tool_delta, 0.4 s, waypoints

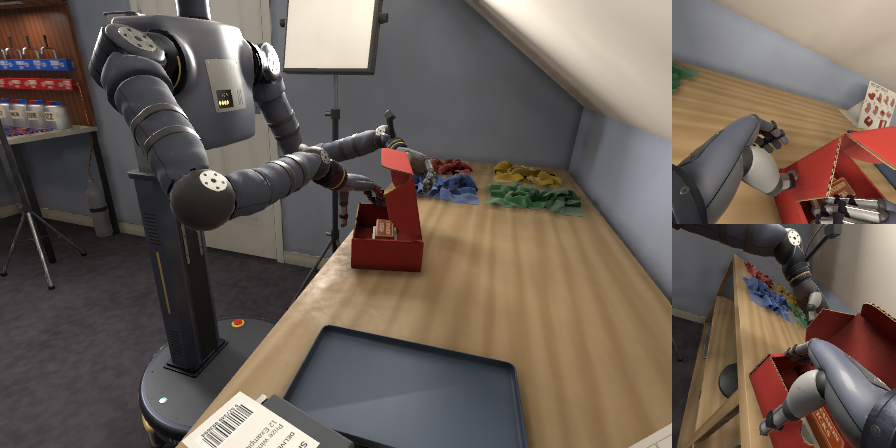R 65 351 926, 23 95 19, 75 -30 60, 96, tips 15 -13 123, 20 106 124, 4 105 126, -13 107 122, -28 105 102. L 210 285 978, -21 51 -84, -97 0 25, 43, tips 13 -20 124, 21 -78 125, 4 -78 125, -13 -78 122, -28 -80 109. Base. Camera 1177, 0 39 92, 100 0 0

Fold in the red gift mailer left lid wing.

R498495510504501499492t500500500i499487504m502506499r500500500l500500500 L525494536513500492506t503506500i500500500m500500500r500500500l500500500 B500500500
